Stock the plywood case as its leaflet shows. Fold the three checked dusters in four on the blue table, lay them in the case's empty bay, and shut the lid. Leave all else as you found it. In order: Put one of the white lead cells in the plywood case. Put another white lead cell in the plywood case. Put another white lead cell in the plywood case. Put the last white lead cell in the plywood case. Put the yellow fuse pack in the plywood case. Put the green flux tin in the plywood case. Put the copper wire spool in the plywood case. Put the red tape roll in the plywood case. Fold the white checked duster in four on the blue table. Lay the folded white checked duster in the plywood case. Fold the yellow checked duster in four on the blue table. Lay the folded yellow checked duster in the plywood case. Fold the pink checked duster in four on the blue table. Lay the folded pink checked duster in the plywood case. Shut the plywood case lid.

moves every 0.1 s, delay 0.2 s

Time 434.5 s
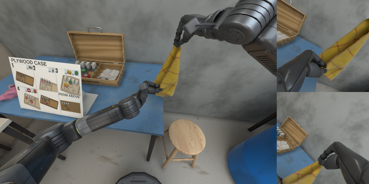C546 R539542360487586548478450584000t515540625i523545624m508550626r490543556l478542551e615549288 L527598354588538528528507404000t514461625i524453625m504450626r487453621l472451609e421603289 E500542

R501509493 L473495499500504515500
R501509493499500500500 L474493499501505514500e476468507
R501509494498500499500 L475490500501505514500e477466507
R502509494498500499500 L476487500501504514500
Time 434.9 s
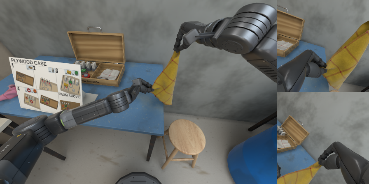C546 R539546358487587548478450584000t515540625i523545624m508550626r490543556l478542551e617551286 L516598353580555524520512403000t514460625i524453625m504450626r487453621l472451609e410592292 E500542

R502510493498500499500 L477484500500504514500
R503509493498500499500 L479484500500505514500
R502509493497500499500 L478482501501505515500
R503508493497500499500 L478483500501505515500
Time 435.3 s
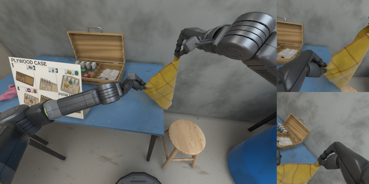C546 R540551356488588546478452585000t515540625i523545624m508550626r490543556l478542551e618552284 L507594353570569520512516402000t514460625i524453625m504450626r487453621l472451609e402580295 E500542

R503509493497500499500 L478483500501504514500
R503508494498500499500 L480483500500504514500t503476490e491470501
R502509494498500499500 L482483500500504514500e492470501
R502508494 L484482501501505514500
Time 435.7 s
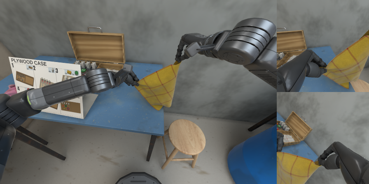C546 R542555353489590543477456587000t515540625i523545624m508550626r490543556l478542551e620553282 L498588354556581517502519402000t514460625i524453625m504450626r487453621l472451609e397568295 E500542

R502508494499500500500 L487482501501504514500
R502506494 L490480502501504515500
R502506494 L493480502500504515500
R502506494 L494480502500505514500
